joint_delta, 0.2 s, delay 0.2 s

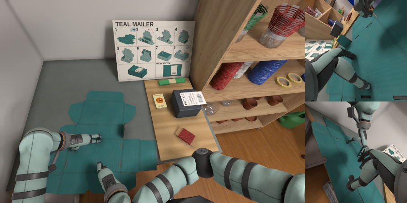R joints 45 -1 -76 98 30 -123 124, 347 133 39, 25 2 -97, 96 10 25, 31, tips 13 10 91, 13 69 91, 5 37 62. L joints 33 25 -13 81 96 -100 -42, 498 172 12, 14 -2 -99, 1 100 -2, 81, tips 13 10 102, 18 -89 104, 4 -90 105. Torso joints 296. Base. Camera 230 78 654, 47 -32 -82, -43 -90 11

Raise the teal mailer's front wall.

R542421420398517473623501t500499500i499500500m500500500 L500494498487493505490492t501495501i500496498m501500501 B500500500
